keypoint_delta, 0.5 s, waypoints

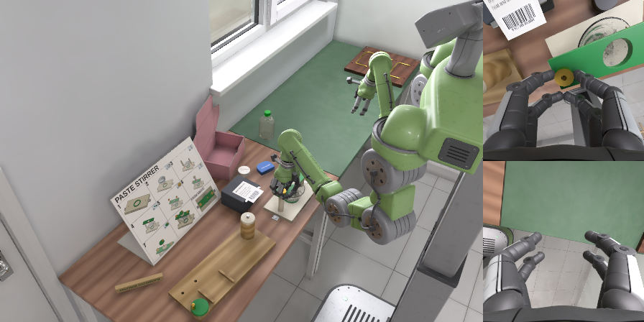R 501 1006 1491, -7 94 33, 28 -30 91, 66, tips 19 -41 147, 18 41 147, -18 41 147, -18 -41 146. L 167 1148 1104, 0 100 0, 84 0 54, 25, tips 20 21 147, 18 -20 147, -18 -7 142, -18 7 142. Base. Camera 1275, 0 67 75, 100 0 0

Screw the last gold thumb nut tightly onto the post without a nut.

R500500500502498504499501496t500500500i500500500m500500500r500500500 L501501499514499509486499490t498508500i500492499m500481504r500518504
